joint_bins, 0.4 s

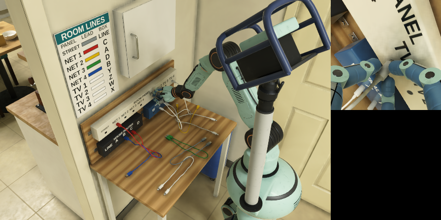R joints 13 31 114 -30 -30 78, 640 -89 208, 84 5 -54, 33 -85 42, 14, tips 0 -16 148, 10 7 147, -13 12 145. Torso joints 301. Base. Camera -186 913 1200, 46 -61 -64, -80 -60 -1

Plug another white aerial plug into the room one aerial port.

126 129 139 157 110 108 42 128 127 127 131 129 128 127 126 129 128 128 128 128
